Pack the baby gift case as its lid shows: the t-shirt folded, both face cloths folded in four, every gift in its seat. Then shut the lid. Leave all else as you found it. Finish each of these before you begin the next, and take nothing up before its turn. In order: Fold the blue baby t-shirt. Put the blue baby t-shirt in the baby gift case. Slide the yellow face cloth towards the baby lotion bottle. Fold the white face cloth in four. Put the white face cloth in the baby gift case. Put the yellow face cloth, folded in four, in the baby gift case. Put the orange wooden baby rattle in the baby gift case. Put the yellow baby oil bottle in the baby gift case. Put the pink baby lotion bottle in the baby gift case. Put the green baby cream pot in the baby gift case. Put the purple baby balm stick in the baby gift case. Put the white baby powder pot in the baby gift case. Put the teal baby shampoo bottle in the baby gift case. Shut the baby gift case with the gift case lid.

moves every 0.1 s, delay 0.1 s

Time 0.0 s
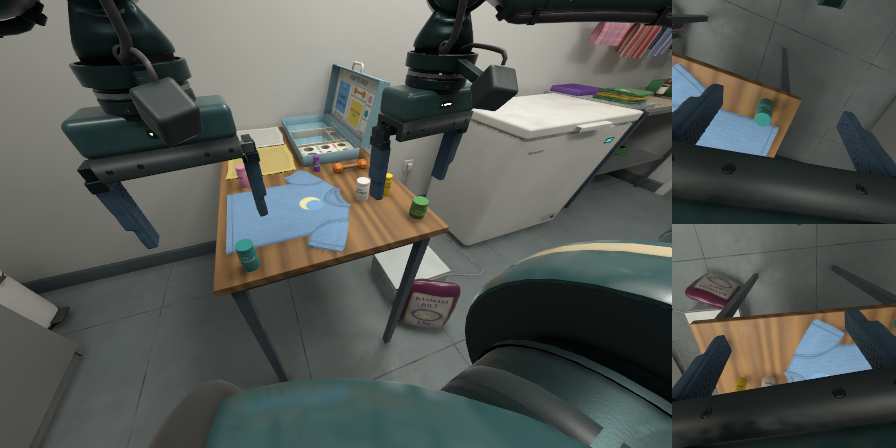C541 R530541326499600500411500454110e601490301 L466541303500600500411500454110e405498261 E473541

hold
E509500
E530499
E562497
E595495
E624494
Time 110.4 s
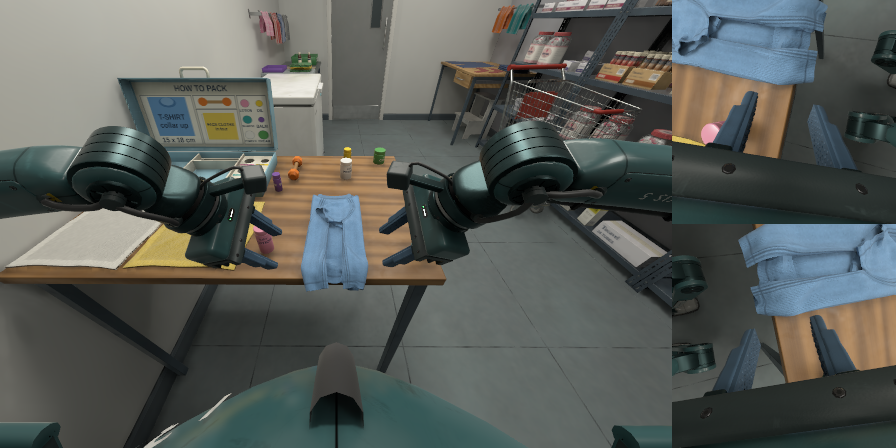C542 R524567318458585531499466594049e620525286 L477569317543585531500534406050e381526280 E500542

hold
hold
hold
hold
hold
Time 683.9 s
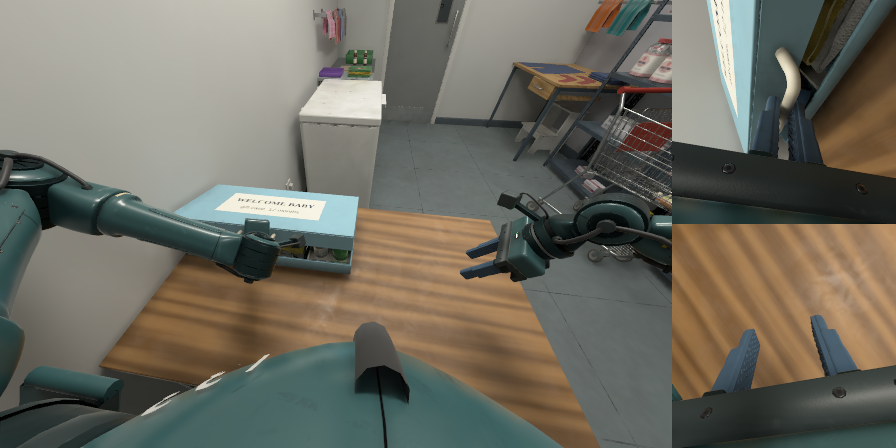C545 R571594323458586527554500584051e636538246 L451603346463561570490572432010e403539310 E508545

L500506499
L500506499
L500505499
L500505499
L500506499
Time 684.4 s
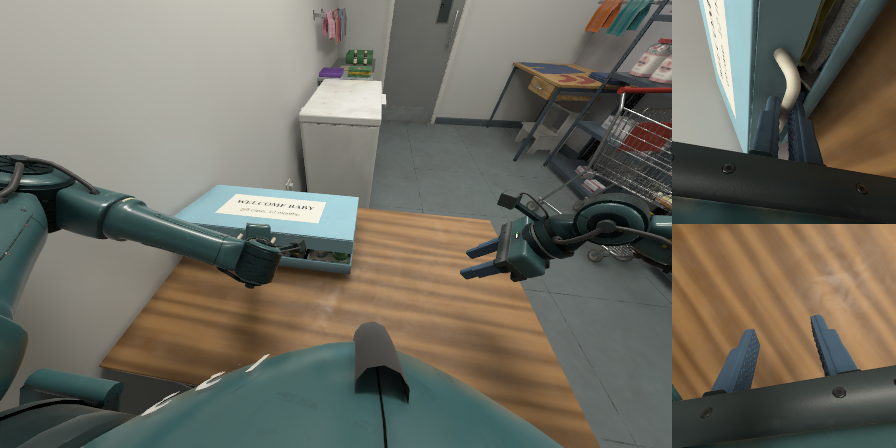C545 R571594323458586527554500584051e636538246 L451606346463561570490572432010e403540310 E508545

L500506499
L500505499
L500505499
L500505499
L500506499
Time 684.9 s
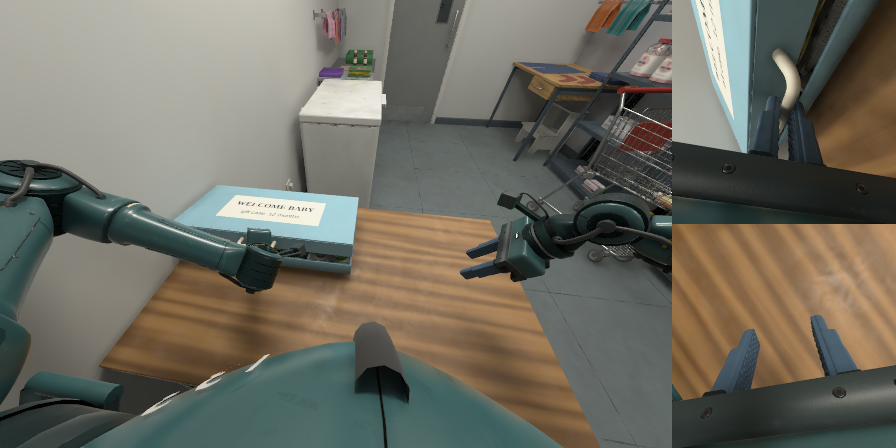C545 R571594323458586527554500584051e636538246 L451609345463561570490572432010e404542310 E508545

L500506499
L500505499
L500505499
L500505499
L499505499
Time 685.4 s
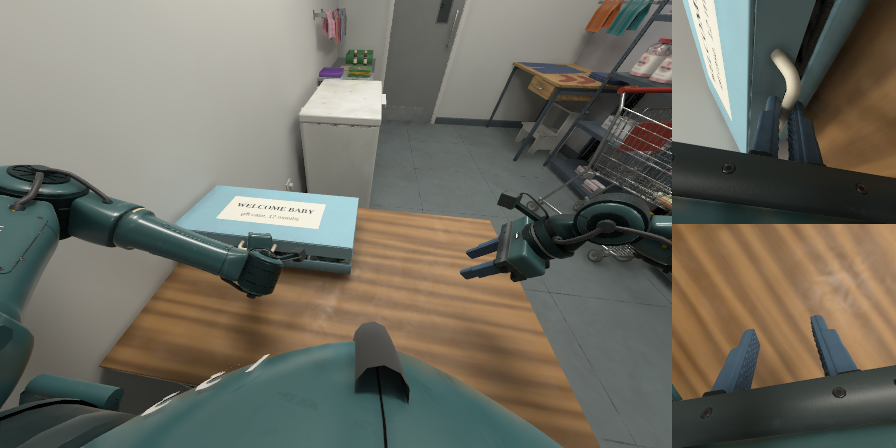C545 R571594323458586527554500584051e636538246 L451612344463561570490572432010e404544310 E508545

L499506499
L500506499
L500506499
L500505500
L500505500
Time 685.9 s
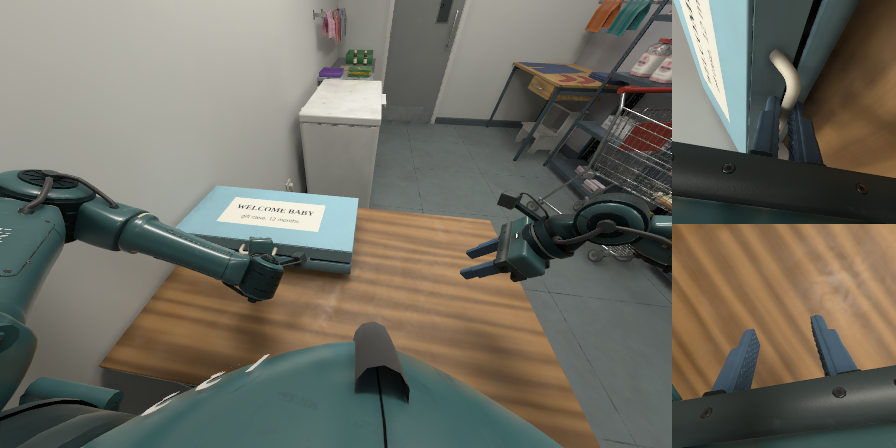C545 R571594323458586527554500584051e636538246 L451616344463561570490572432010e405546310 E508545

L500505500
L499506500
L499506500
L499505500
L500499500500500500500
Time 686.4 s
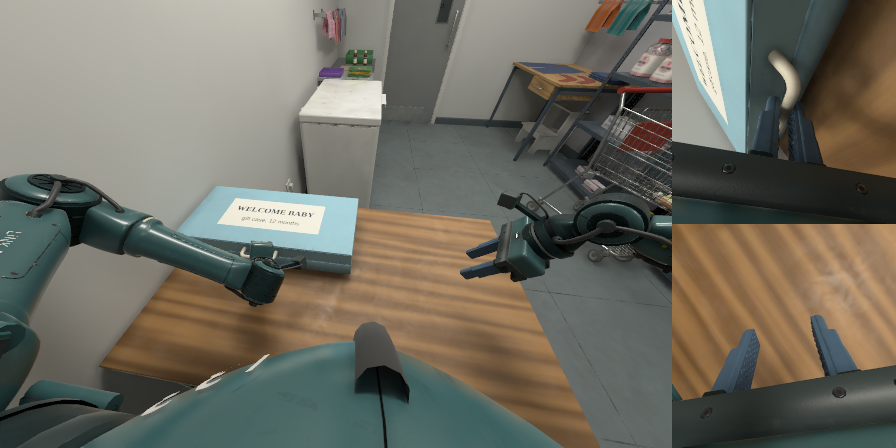C545 R571594323458586527554500584051e636538246 L451619344463561570490572432010e406547310 E508545

hold
L500499500500500501500
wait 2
L500500500
hold
L500500500500501501500
L500501500
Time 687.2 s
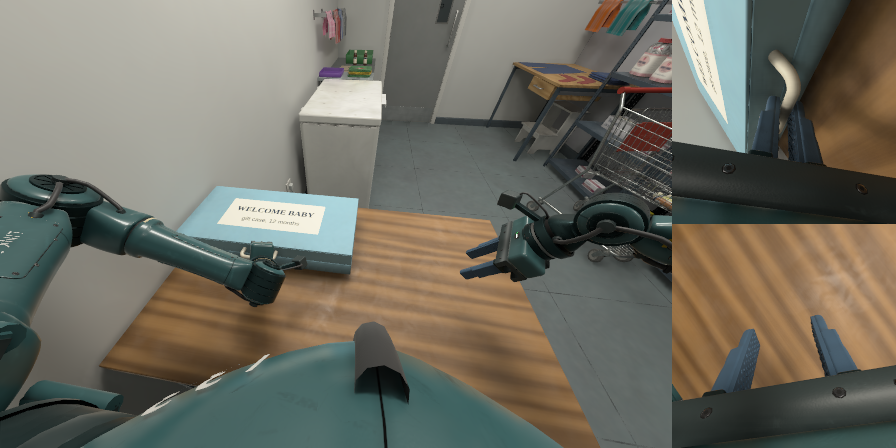C545 R571594323458586527554500584051e636538246 L451619344463561570491573432010e406548310 E508545

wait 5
L500499500500500500500
hold
hold
hold
L500499500500500500500
hold
hold
hold
L500500500500500500508
hold
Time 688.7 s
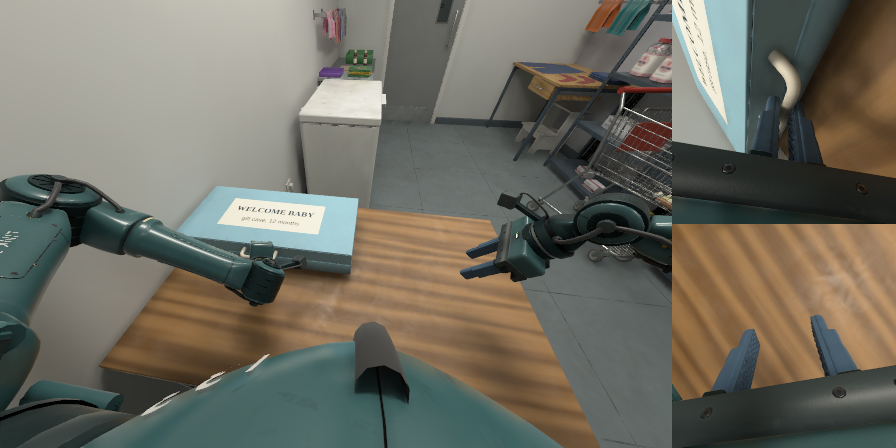C545 R571594323458586527554500584051e636538246 L451618344463561570491572431010e406547310 E508545

hold
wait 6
L500500499500500501500
L501500498500501502500
L502499496
L503496495
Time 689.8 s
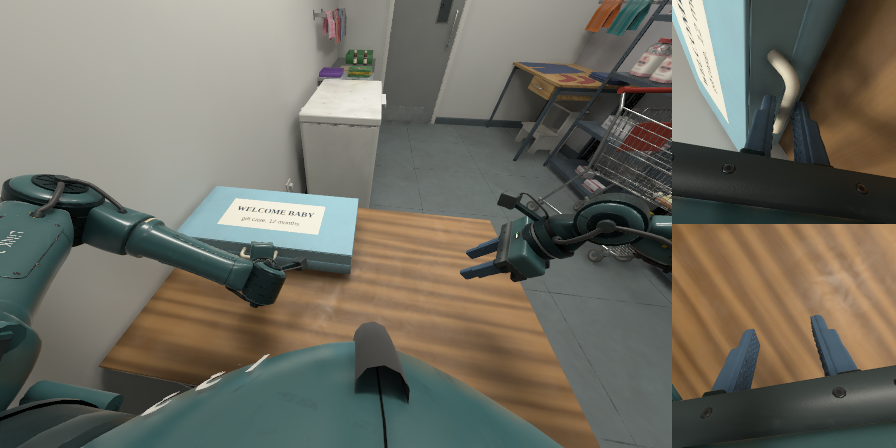C545 R571594323458586527554500584051e636538246 L451618343463561570489572432018e406548311 E508545

L504493493
L505492491500500500503
L506491490
L507489490498500500506
L509488489497501499500
